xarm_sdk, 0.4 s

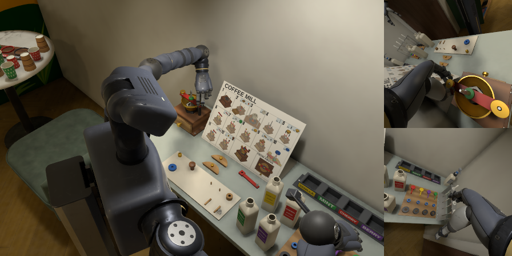R 441 -330 1139, 0 0 -100, 100 0 0, 96, tips 15 -12 123, 21 106 124, 4 106 125, -13 107 122, -28 104 102. L 480 528 967, 0 0 -100, 33 94 0, 19, tips 15 -30 124, 24 -64 126, 6 -64 125, -10 -42 58, -22 -41 52. Base. Camera -23 -544 1939, 28 66 -70, 91 -41 -1
right.set_servo_cartesian([441.1, -329.9, 1139.4, -179.9, -0.1, 90.0])
right.set_gripper_position(850)
right.move_thumb(14.9, -12.0, 123.1)
right.move_index(21.1, 105.6, 124.2)
right.move_middle(3.9, 106.3, 125.3)
right.move_ring(-12.5, 106.7, 121.6)
right.move_little(-28.1, 104.4, 102.2)
left.set_servo_cartesian([480.4, 527.8, 966.8, -179.8, -0.2, 160.6])
left.set_gripper_position(169)
left.move_thumb(15.1, -30.1, 123.9)
left.move_index(24.0, -64.5, 125.8)
left.move_middle(6.0, -64.0, 125.3)
left.move_ring(-10.0, -42.2, 57.6)
left.move_little(-21.9, -41.1, 52.3)
base.move(0.0, 0.0, 0.0)

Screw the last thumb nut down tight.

right.set_servo_cartesian([440.5, -329.2, 1139.9, -180.0, 0.0, 90.0])
left.set_servo_cartesian([479.8, 529.0, 966.7, -179.9, -0.2, 160.7])
left.set_gripper_position(226)
left.move_thumb(15.0, -27.4, 124.0)
left.move_index(24.1, -67.0, 125.8)
left.move_middle(6.1, -66.6, 125.3)
left.move_ring(-10.1, -42.4, 57.2)
left.move_little(-21.3, -41.1, 53.2)
